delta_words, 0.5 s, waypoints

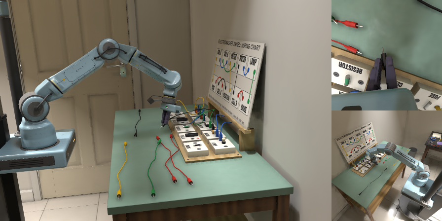R -33 452 1541, -26 95 -19, -64 -2 77, 11. Base. Camera 1304, -1 25 97, 100 6 0

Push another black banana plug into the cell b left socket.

R right 62 up 48 near 119 tipaway 20 tipright 25 close 11
